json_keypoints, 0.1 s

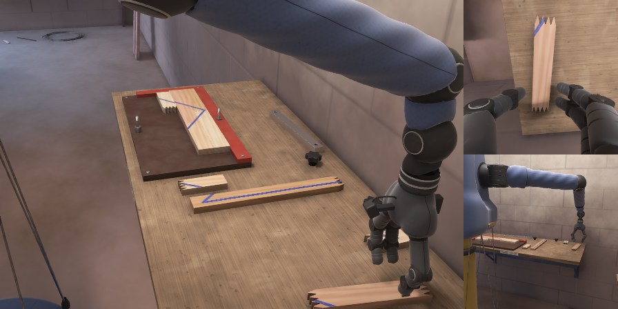R 759 -775 893, 0 2 -100, 28 96 2, 56, tips 0 -40 176, 15 39 178, -15 39 178. Base. Camera 203 -1236 1475, 39 79 -48, 90 -43 2
{"arm": {"points": [758.8, -777.1, 1012.7, 748.2, -811.2, 891.9, 770.0, -738.2, 893.5], "thumb": [0.0, -40.1, 176.3], "index": [15.2, 38.7, 178.2], "middle": [-15.2, 38.6, 178.1]}, "base": [0.0, 0.0, 0.000]}

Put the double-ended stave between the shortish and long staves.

{"arm": {"points": [758.4, -776.2, 1009.7, 748.4, -811.3, 889.2, 770.1, -738.0, 890.3], "thumb": [0.0, -39.6, 176.4], "index": [15.2, 38.3, 177.9], "middle": [-15.2, 38.6, 177.9]}}
